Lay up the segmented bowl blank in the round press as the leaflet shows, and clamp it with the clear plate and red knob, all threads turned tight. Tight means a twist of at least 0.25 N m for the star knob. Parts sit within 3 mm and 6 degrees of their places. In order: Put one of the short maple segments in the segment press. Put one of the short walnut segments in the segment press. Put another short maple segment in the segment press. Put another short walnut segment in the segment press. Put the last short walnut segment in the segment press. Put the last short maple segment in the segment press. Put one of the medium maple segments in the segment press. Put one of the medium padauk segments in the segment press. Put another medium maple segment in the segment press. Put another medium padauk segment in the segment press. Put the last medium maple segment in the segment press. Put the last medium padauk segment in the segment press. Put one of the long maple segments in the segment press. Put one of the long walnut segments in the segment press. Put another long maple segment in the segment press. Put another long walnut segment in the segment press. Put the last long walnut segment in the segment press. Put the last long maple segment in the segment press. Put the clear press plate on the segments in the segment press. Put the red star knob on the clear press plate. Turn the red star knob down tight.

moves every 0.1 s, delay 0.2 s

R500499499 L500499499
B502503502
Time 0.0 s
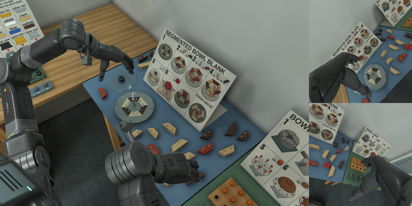C552 R511659309500600500594500535096t515488623i521606624m504606625r487607622l472604602e508631226 L464658404500600500406500465096t515512623i521394624m504394625r487393622l472396602e375649398

B505510506
B511520511
B516530517
R500500504 L500501504 B521540523
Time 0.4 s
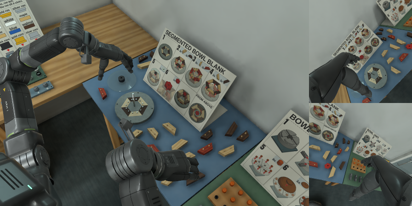C552 R511658312500600500593500536096t515488623i521606624m504606625r487607622l472604602e509631229 L463658407500600500407500464096t515512623i521394624m504394625r487393622l472396602e374649399

B525548527
B528553530
B530557532
B530559534
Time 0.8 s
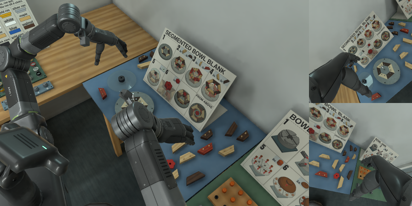C552 R510659339500600500591500542096t515488623i521606624m504606625r487607622l472604602e513631253 L456658431500600500409500458096t515512623i521394624m504394625r487393622l472396602e368650414

B530559534
B530558533
B528554531
B525549528
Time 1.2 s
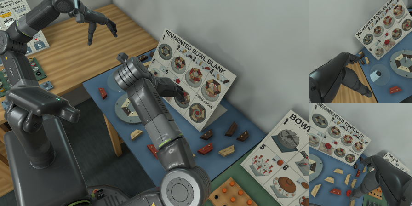C552 R505659377500600500586500551096t515488623i521606624m504606625r487607622l472604602e517631291 L442658463500600499414500449096t515512623i521394624m504394625r487393622l472396602e357650437

B522542524
B518534519
B513524514
B508514508
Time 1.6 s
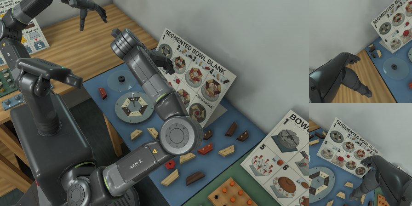C552 R499659407500600500582500558096t515488623i521606624m504606625r487607622l472604602e518631323 L429658487500600499418500442096t515512623i521394624m504394625r487393622l472396602e345649456

hold
hold
hold
hold
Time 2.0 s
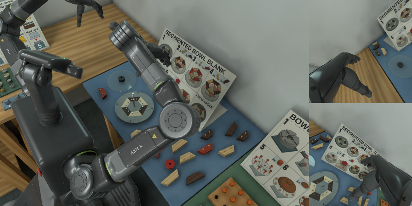C552 R497659414500600500580500559096t515488623i521606624m504606625r487607622l472604602e517631333 L426658493500600499419500441096t515512623i521394624m504394625r487393622l472396602e341649462

hold
hold
hold
hold
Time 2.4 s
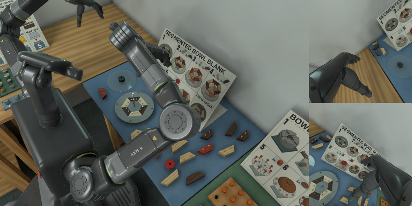C552 R497659414500600500580500559096t515488623i521606624m504606625r487607622l472604602e517631334 L426658493500600499419500441096t515512623i521394624m504394625r487393622l472396602e341650462

hold
L500499499
Ri501500500m501500500r500484501l500495502
Ri502500500r500456492l502471507
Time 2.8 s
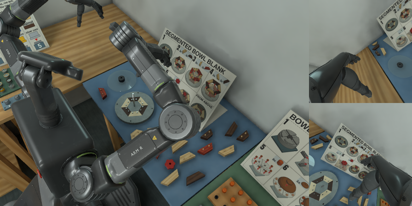C552 R497659414500600500580500559096t515488623i521606624m504606625r487607622l472604602e517631334 L426658493500600500419500441096t515512623i521394624m504394625r487393622l472396602e341649462

Ri502500500m502500500r502438465l506443491
Rr503454448l507443463
Rl504469455
Rl501493468
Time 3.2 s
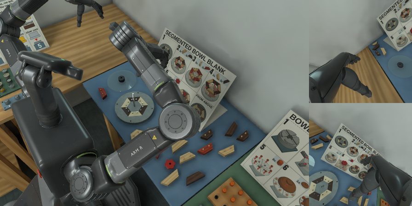C552 R497659414500600500580500559096t515488623i523605624m505606625r488559611l474571608e517631334 L426658493500600499419500441096t515512623i521394624m504394625r487393622l472396602e341650462

Rl500500490
Rr500501496l501500495
R499500499
R497502500500500502500r500500498l500500498
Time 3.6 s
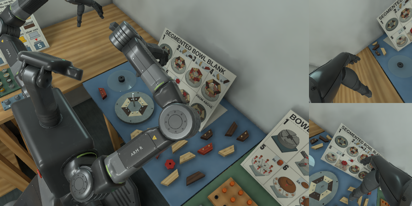C552 R497659414500600500580500559096t515488623i523606624m506606625r490540570l479538562e517631334 L426658493500600500419500441096t515512623i521394624m504394625r487393622l472396602e341650462

R494504500501499505500r500500499
R491507501501499509500e502503499
R488509501501499512500
R484511502502499515500e504505499
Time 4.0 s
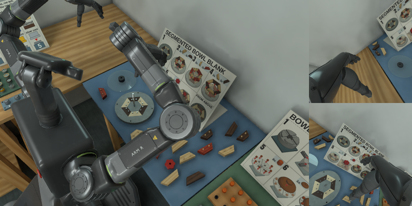C552 R495660414495600500580504560096t515488623i523606624m506606625r490540567l479539560e518632334 L426658493500600500419500441096t515512623i521394624m504394625r487393622l472396602e341650462

R479512502502500518500e505506498
R475513501502501521500e505507498
R471512501502501525500e507511498
R467509501501502529500e508512498
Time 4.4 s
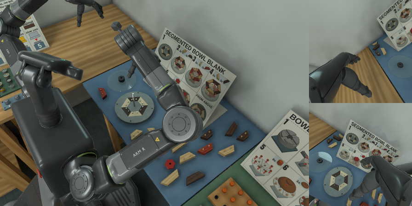C552 R486665416472596502577521561096t515488623i523606624m506606625r490540566l479539560e519634333 L426658493500600500419500441096t515512623i521394624m504394625r487393622l472396602e341649462

R465505500500504532500e508512498
R463500499500506535500e508514497
R462495499498508538500e509516496
R465488500496510541500e509517496
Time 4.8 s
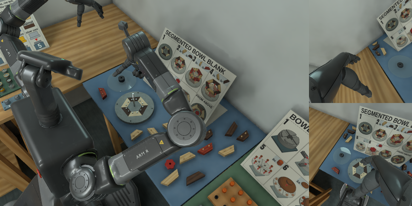C552 R471668416435576505564551558096t515488623i523606624m506606625r490540566l479539560e522639332 L426658493500600500419500441096t515512623i521394624m504394625r487393622l472396602e341649462

R469479501494512544500e509517495
R474475502492514547500e510520494
R481469505489515549500e509519493 Le500499500
R490464507487516549500e508518494
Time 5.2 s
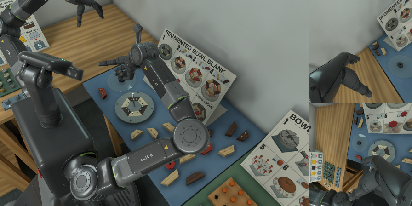C552 R455661417405527514531584545096t515488623i523606624m506606625r490540566l479539560e526646330 L426658493500600499419500441096t515512623i521394624m504394625r487393622l472396602e341650462

R499462508485516549500e508517491
R507458509484516548500e506512490
R515460510483516547500e505510489
R521464510483516544500
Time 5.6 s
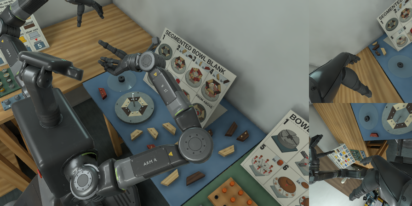C552 R452643422414466537474593525096t515488623i523606624m506606625r490540566l479539560e530652327 L426658493500600499419500441096t515512623i521394624m504394625r487393622l472396602e341650462

R528471511481517544500e504507488
R534482511479517543500
R538492512477517542500e503504487
R540501511475516541500
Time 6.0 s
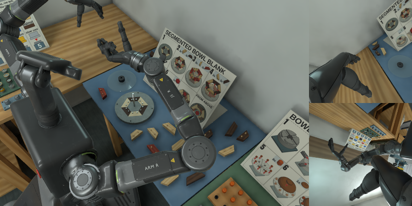C552 R463629428458439567426566514096t515488623i523606624m506606625r490540566l479539560e531656322 L426659493500600499419500441096t515512623i521394624m504394625r487393622l472396602e341649462

R538515509473516538500
R535526505472515537500
R532536500471515535500e502505487
R527543495470514533500e501504488
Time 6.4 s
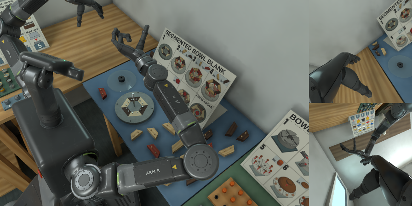C552 R481633435509461592404521518096t515488623i523606624m506606625r490540566l479539560e533658317 L426658493500600500419500441096t515512623i521394624m504394625r487393622l472396602e341650462

R521548490468513532500e501503488
R514551484468512530500e501503489
R507554478467511527500e501504490
R501551473468510525500
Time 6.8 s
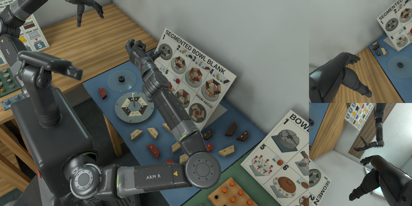C552 R492650433533508594406490533096t515488623i523606624m506606625r490540566l479539560e533659311 L426658493500600500419500441096t515512623i521394624m504394625r487393622l472396602e341649462

R495546468469509523500
R491546464469508521500e500503493
R488540462471506519500
R486534462473504517500
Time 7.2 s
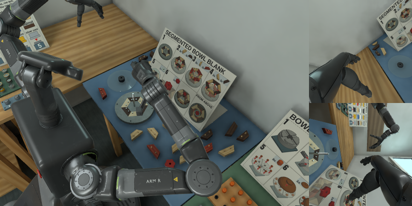C552 R493677420532566569421479557096t515488623i523606624m506606625r490540566l479539560e533660307 L426658493500600499419500441096t515512623i521394624m504394625r487393622l472396602e341649462

R486529461474504515500
R485523462476503513500
R485518465479502511500
R487514468481501509500
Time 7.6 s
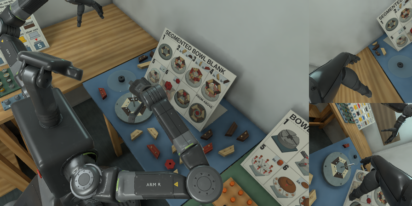C552 R488691405518590540428485568096t515488623i523606624m506606625r490540566l479539560e534662303 L426658493500600499419500441096t515512623i521394624m504394625r487393622l472396602e341650462

R489511471483501508500
R490507476487501507500
R492505481490500505500
R494503485492500504500
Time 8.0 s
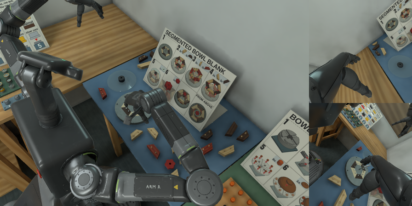C552 R482699391506599512431495573096t515488623i523606624m506606625r490540566l479539560e533662301 L426658493500600500419500441096t515512623i521394624m504394625r487393622l472396602e341650462

R497502490495500502500
R499500495498500501500
hold
hold
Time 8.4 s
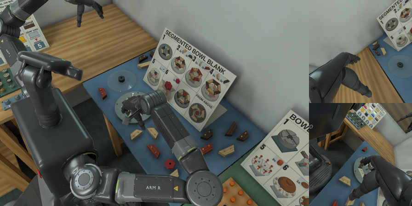C552 R479700384500600500432500573096t515488623i523606624m506606625r490540566l479539560e533663300 L426658493500600500419500441096t515512623i521394624m504394625r487393622l472396602e341650462

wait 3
R500499498
hold
hold
R501500498i500498501
R501505498t500506501i500491501m500494500
R500511498t500511501i500486501m500488500
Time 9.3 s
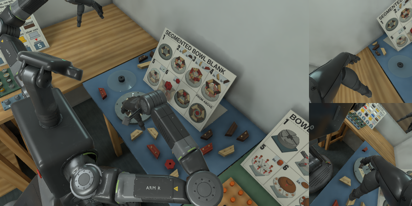C552 R479700383500600500432500573096t515488623i523606624m506606625r490540566l479539560e533663300 L426658493500600500419500441096t515512623i521394624m504394625r487393622l472396602e341650462

R500518499t500512501i501488500m500488500
R500524499t500513500i501490500m500488500
R500527500t500512500i500489500m500488500
R500526500500500500500t500513500i500489500m500488500
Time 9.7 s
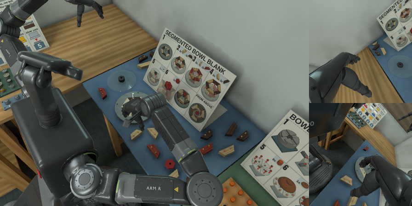C552 R479703383500600500432500573084t515496624i523593626m506597625r490540566l479539560e534665299 L426658493500600500419500441096t515512623i521394624m504394625r487393622l472396602e341650462

R500523499t500513500i500489500m500488500
R499518498t500504500i500498500m500498500l500501500
R500512498t501518497i499491498m500492498r500500498l500501498e500502500
R500507499t500501500i500497500m500496500r500500499l501500500
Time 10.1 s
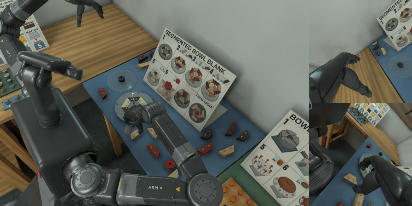C552 R479716384500600500432500573051t515514624i524578626m506580625r490540566l479539560e534671300 L426658493500600500419500441096t515512623i521394624m504394625r487393622l472396602e341650462

R501503499t500501500m500499500
R500500499t501513497i500493499m500492498r500500499l500500499
Rt500499500i500501500m500499500r500500501l500500501
Rl500500501
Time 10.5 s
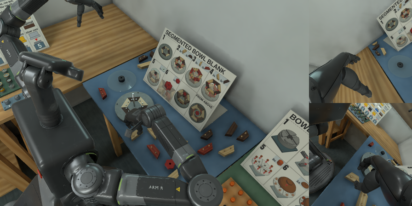C552 R478720383500600500432500573039t515520624i524574625m506575625r490540565l479539559e534672300 L426658493500600500419500441096t515512623i521394624m504394625r487393622l472396602e341650462

Rt499491502
hold
hold
R502499498500498500500
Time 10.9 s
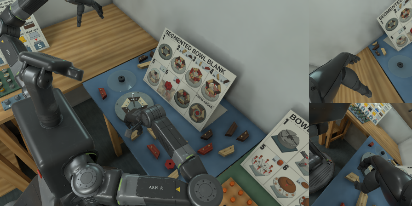C552 R478720383500600500432500573038t515521624i524574625m506574625r490540566l479539560e534672300 L426658493500600500419500441096t515512623i521394624m504394625r487393622l472396602e341650462

R504499498501495499500
R505499499502491499500
R505499499502488498500
R507499499502486498500
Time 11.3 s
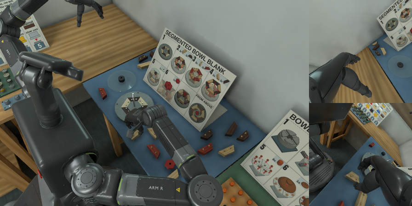C552 R479720383500600501429500571040t515519625i524574625m506574625r490540566l479539560e534672299 L426658493500600500419500441096t515512623i521394624m504394625r487393622l472396602e341650462

R508499498502485498500
R508499498503485498500
R508499498503485498500
R508499498502485499500
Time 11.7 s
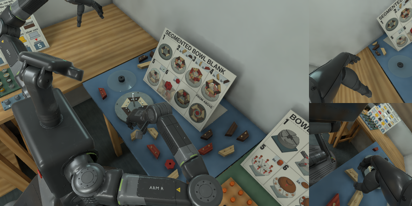C552 R482719383503600504415500553040t515519625i524574625m506574625r490540566l479539560e535674300 L426658493500600500419500441096t515512623i521394624m504394625r487393622l472396602e341650462

R508498498503484499500
R508499499503484499500e500502505
R508500499503484499500
R508499499503485499500
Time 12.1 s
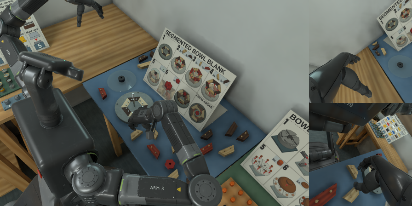C552 R485719383503599510406500533040t515519625i524574625m506574625r490540566l479539560e535677302 L426658493500600500419500441096t515512623i521394624m504394625r487393622l472396602e341650462

R508500498503485499500
R509500498503485499500
R509500499503484500500
R509499499503484500500
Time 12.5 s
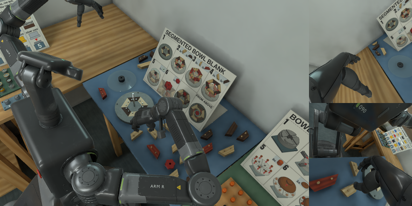C552 R488719383502599514401500514040t515519625i524574625m506574625r490540566l479539560e535678304 L426658493500600499419500441096t515512623i521394624m504394625r487393622l472396602e341650462

R508499499503484500500
R509499498503485500500e501500507
R509499498503485500500
R509499498503484500500
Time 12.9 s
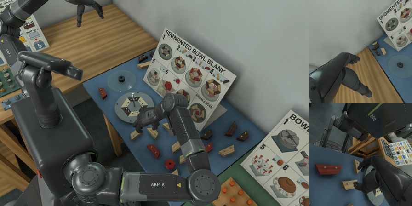C552 R492719384497598519401500488040t515519625i524574625m506574625r490540566l479539560e535680307 L426658493500600500419500441096t515512623i521394624m504394625r487393622l472396602e341650462

R508499499503484501500
R508499499503485501500
R509499499503485501500
R509499499503484501500e499499509
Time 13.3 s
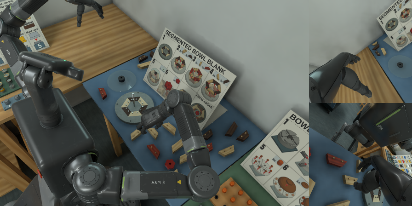C552 R496719384492597522406500466040t515519625i524574625m506574625r490540566l479539560e535681310 L426658493500600500419500441096t515512623i521394624m504394625r487393622l472396602e341650462

R509501499503485501500
R507508499502488501500
R505517498501492501500
R503520499
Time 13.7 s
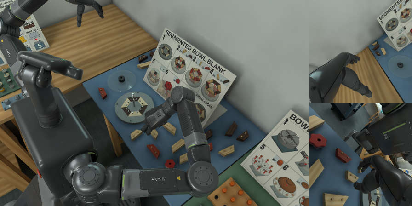C552 R499719384485596524416500446040t515519625i524574625m506574625r490540566l479539560e535681314 L426658493500600500419500441096t515512623i521394624m504394625r487393622l472396602e341649462

R501518499500498500500
R500513499
R500507499
R500503499
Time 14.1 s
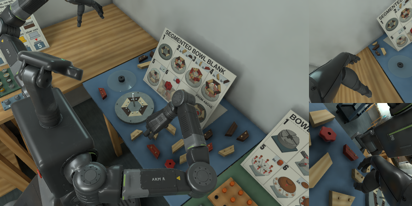C552 R500727384482596523419499441040t515519625i524574625m506574625r490540566l479539560e534686315 L426658493500600499419500441096t515512623i521394624m504394625r487393622l472396602e341649462

hold
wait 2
Rt500506500i500495500m500496500
hold
Rt500506500i500495500m500496500
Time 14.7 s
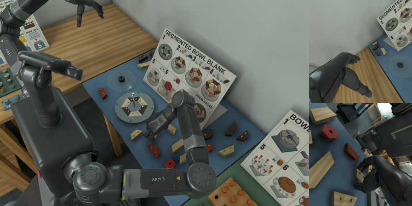C552 R500729384482596523419499441040t515519625i524574625m506574625r490540566l479539560e534687315 L426658493500600500419500441096t515512623i521394624m504394625r487393622l472396602e341649462

Rt500505500i500495500m500496500
Rt500505500i500495500m500496500
Rt500505500i500495500m500496500
Rt500500499i500499500m500496500
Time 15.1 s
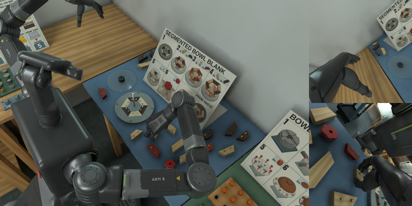C552 R500729384483596523419500441029t515526625i524569625m506570625r490540566l479539560e534687315 L426658493500600500419500441096t515512623i521394624m504394625r487393622l472396602e341649462

Rt500505498i500497499m500499499
Rt501516496i499492498m500494498r500500497l500501498
Rt503526491i498488496m500490496l501500497
Rt503528489i498486495m500488495r500500497l501500497
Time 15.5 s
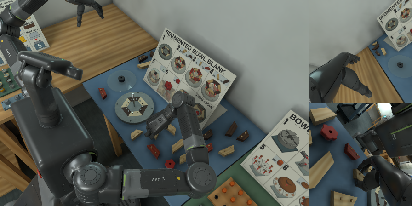C552 R500729384483596523419500441023t515527624i524566626m506566625r490540566l479539560e534687315 L426658493500600500419500441096t515512623i521394624m504394625r487393622l472396602e341649462

Rt503527490i498485495m499487495r500500497l501500497
Rr500500497
Rr500500497l500500498
Rr500500497l500500498
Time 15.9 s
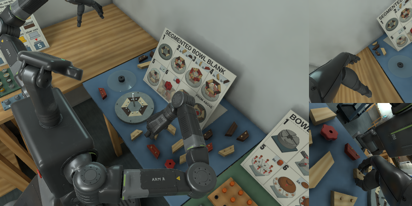C552 R500729384483596523419500441020t515531624i524565625m507566625r490540563l479539557e534687315 L426658493500600500419500441096t515512623i521394624m504394625r487393622l472396602e341649462

R500495499
R499488499r500501497l500501498
R497479500e502488501
R493472502500501500500
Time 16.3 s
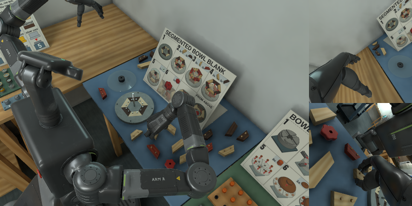C552 R500728384483596523419499441020t515530624i524565625m506566625r491540559l479539554e534687315 L426658493500600500419500441096t515512623i521394624m504394625r487393622l472396602e341649462

R484473509500503500500r499501499l500501499
R473481517500506500500
R465491522500507501500e497495522
R462495524500508501500t504527490r500501499l500501499
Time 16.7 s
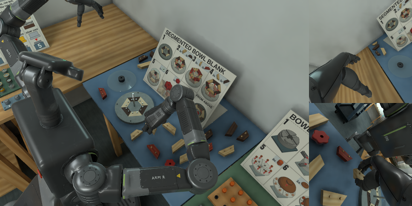C552 R497719386483596524418500443020t515530624i524565625m506566625r490541557l479541552e535682317 L426658493500600500419500441096t515512623i521394624m504394625r487393622l472396602e341650462

R463498524500508501500
R463500524500508501500
R464500524501508501500e494497527
R464499525501508500500
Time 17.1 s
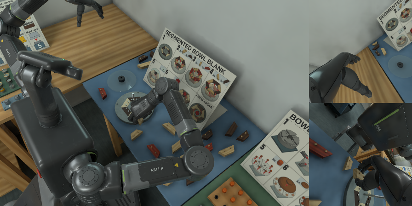C552 R482716396485596524412499452020t515530624i524565625m506566625r490542556l478542551e533681328 L426658493500600499419500441096t515512623i521394624m504394625r487393622l472396602e341649462

R466498525501509500500
R467497525501511501500
R475498521501513501500
R484499516501515501500e496493509
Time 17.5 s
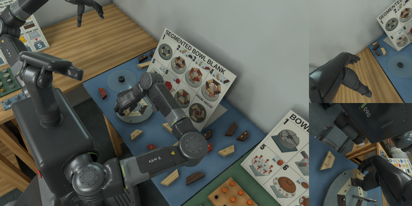C552 R467716407488596526407499463020t515530624i524565625m506566625r490542556l478542551e529680340 L426658493500600500419500441096t515512623i521394624m504394625r487393622l472396602e341650462

R493499512501516500500
R498498510501517500500
R501498509500517500500
R501498508500516501500
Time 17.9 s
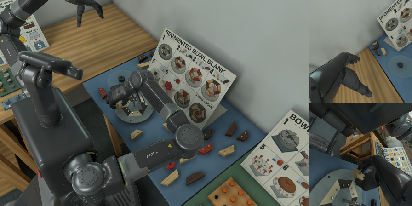C552 R459716415493596528402498483020t515530624i524565625m506566625r490542556l478542551e527677344 L426658493500600500419500441096t515512623i521394624m504394625r487393622l472396602e341649462

R502499509501516500500
R501499509501516500500e500487498
R501498508500517500500
R501498508500517500500
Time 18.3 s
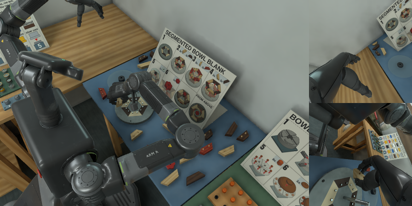C552 R459716419500596529400498507020t515530624i524565625m506566625r490542556l478542551e528675343 L426658493500600500419500441096t515512623i521394624m504394625r487393622l472396602e341649462

R502501507501515500500
R503503506501513500500
R505506503500511500500
R507510501500509500500
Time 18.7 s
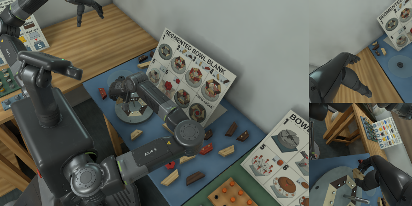C552 R460716423506596528404498528020t515530624i524565625m506566625r490542556l478542551e528669343 L426658493500600500419500441096t515512623i521394624m504394625r487393622l472396602e341649462

R507510499501506500500
R505508498501504500500
R503503498
hold
